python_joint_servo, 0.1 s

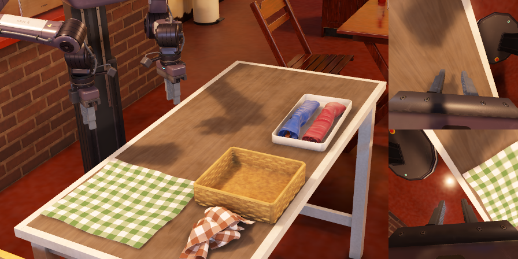R joints 53 51 -71 102 -83 -24 46, 420 -223 127, 0 0 -100, 100 0 0, 35. L joints 1 -5 -19 103 -18 -106 -54, 422 61 128, 0 0 -100, -100 0 0, 34. Torso joints 860. Base. Camera 1989 -751 905, -78 44 -45, 51 86 -6
right.servo_j([0.928, 0.882, -1.247, 1.776, -1.455, -0.423, 0.805])
right.gripper.move(0.035)
left.servo_j([0.016, -0.089, -0.330, 1.791, -0.316, -1.842, -0.936])
left.gripper.move(0.034)
torso.move(0.860)
base.move(0.000, 0.000, 0.000)

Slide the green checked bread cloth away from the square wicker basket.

base.move(0.020, -0.050, 0.057)
